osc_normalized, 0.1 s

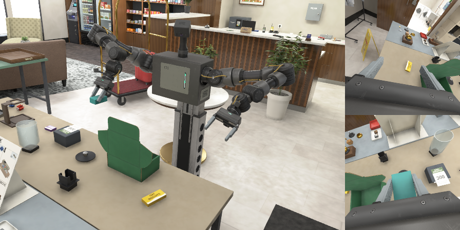R 565 -243 330, 67 -6 -74, -8 -100 0, 49. L 512 477 329, 87 -15 -47, -7 -98 18, 98. Base. Camera 1590 909 904, -78 -48 -40, -55 84 5

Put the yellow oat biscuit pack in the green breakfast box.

[0.020, 0.108, -0.086, 0.000, 0.000, 0.000, 0.30, 0.077, 0.008, -0.120, -0.026, 0.026, 0.008, -0.78, 0.000, 0.000, 0.000]
